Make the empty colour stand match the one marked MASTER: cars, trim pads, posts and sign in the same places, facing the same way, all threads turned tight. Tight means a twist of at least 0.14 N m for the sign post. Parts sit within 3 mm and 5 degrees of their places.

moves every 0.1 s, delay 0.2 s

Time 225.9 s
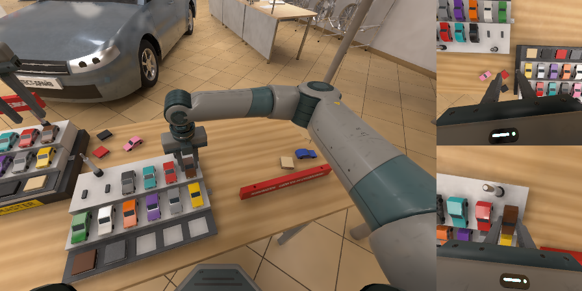C548 R472629341497600503596502528037e559562341 L369575345500600500411500455042e338542274 E500548

hold
R502502499
R502502499500499500500
R501503499
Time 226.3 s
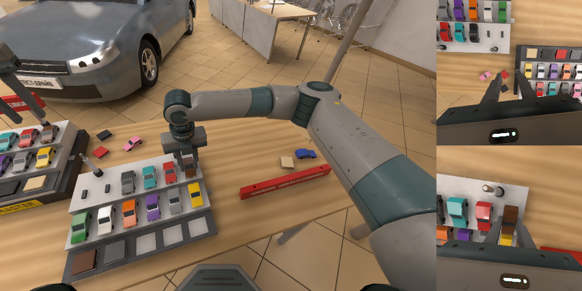C548 R472629340497600503596502528037e559562341 L368575345500600500411500455042e338542274 E500548

hold
R501502499
R501502499499500500500
R499502495
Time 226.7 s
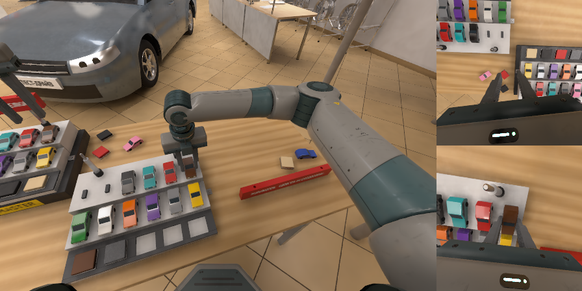C548 R472629341497600503596502528037e559562341 L368575345500600500411500455042e338542274 E500548

R498502494
hold
R497502494
hold
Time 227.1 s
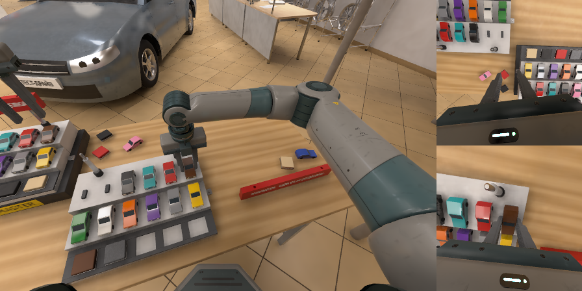C548 R472629340497600504596501528037e558562341 L368575345500600499411500455042e338542274 E500548

R496502493
R495501493
R495502494498500501500
R497502497499500501500
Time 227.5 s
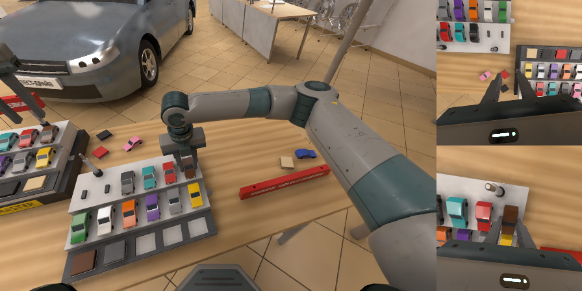C548 R471629340498600505596500528037e557562341 L368575345500600500411500455042e338542273 E500548

R499502498501500500500
R500501500
R502500501501499499500
R503498501501498500500
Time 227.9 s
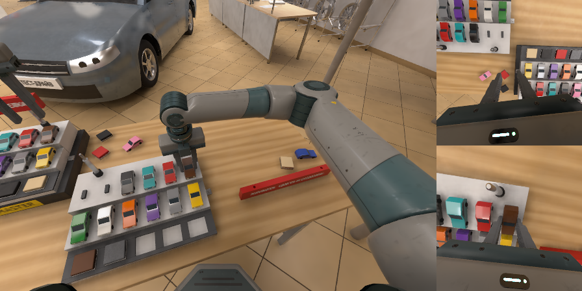C548 R471629340499600505596500528037e557562341 L368575345500600500411500455042e338542274 E500548

R504498502
R504500501
R504501501
R504502501
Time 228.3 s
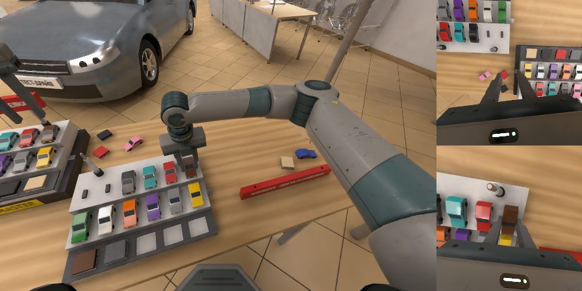C548 R472629341499600506596499529037e558561341 L368575345500600500411500455042e338542274 E500548

R504503501
R503503501501501499500
hold
R503503501501502499500
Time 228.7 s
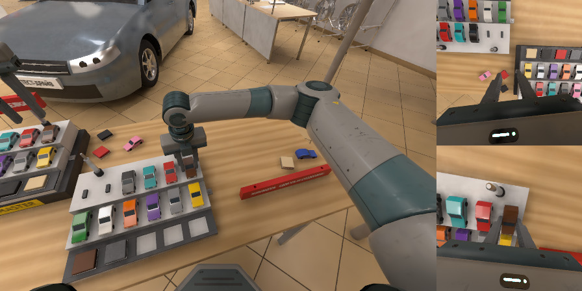C548 R472629341498600505596500530037e559562341 L369575345500600500411500455042e338542274 E500548

R503502502
hold
R502502503
R503502504
R503502505
R502502506
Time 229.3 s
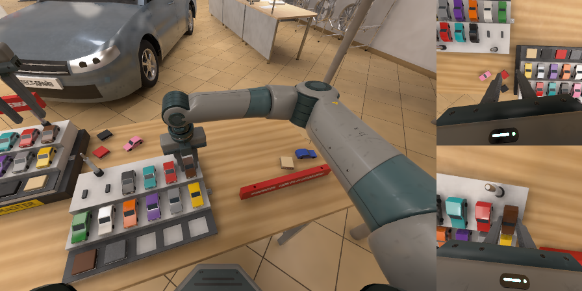C548 R472629341499600505596500528037e558562341 L369575345500600500411500455042e338542274 E500548

hold
R503501506
R502500504
R502499502
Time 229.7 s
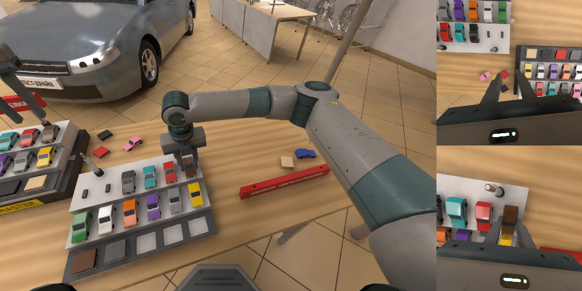C548 R472629341499600505596500528037e558562342 L368575345500600500411500455042e338542275 E500548

R502499500
R502500498
R502501496
R501502495
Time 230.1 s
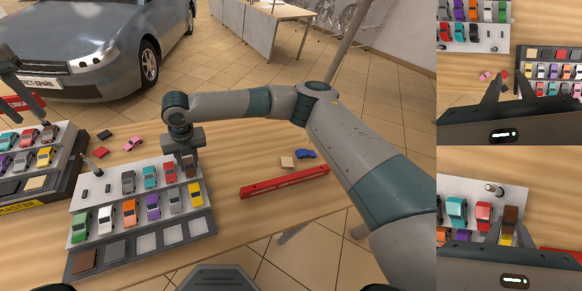C548 R472629341499600505596500528037e558562341 L368575345500600499411500455042e338542274 E500548

R501502494
R501502495500499499500
hold
R500502496
